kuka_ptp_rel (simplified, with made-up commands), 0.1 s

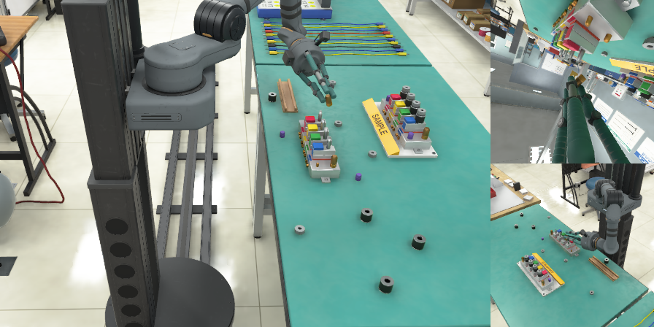R joints -45 -7 66 101 -83 104 -112, 465 115 137, 22 -95 -22, 30 28 -91, 20. Torso joints 807. Base. Camera 165 -1079 759, 5 81 -58, 100 -5 3

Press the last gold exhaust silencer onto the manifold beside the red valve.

PTP_REL {A1 -1.02, A2 0.23, A3 4.14, A4 -5.32, A5 -1.65, A6 3.82, A7 -8.27}
GRIP(15.4)
